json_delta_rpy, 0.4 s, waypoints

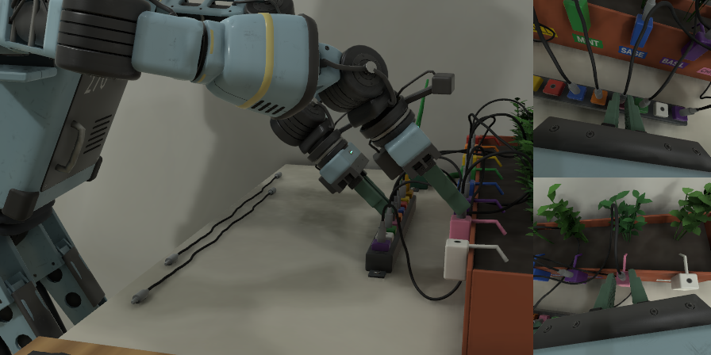R 701 -337 141, 66 9 -75, 12 -99 -1, 24. L 614 -94 62, 72 -8 -69, -12 -99 -1, 11. Base. Camera 606 -1312 386, -15 96 -22, 99 15 0

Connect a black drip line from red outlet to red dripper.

{"right": {"position": {"x": -1.1, "y": -0.1, "z": -1.6}, "rotation": {"roll": 0.2, "pitch": -0.1, "yaw": -0.1}}, "left": {"position": {"x": -0.6, "y": -0.3, "z": 1.8}, "rotation": {"roll": -0.1, "pitch": -0.3, "yaw": 0.0}, "grip": 0.22}, "base": {"forward": -0.4, "left": 0.2, "turn_left": 0.0}}
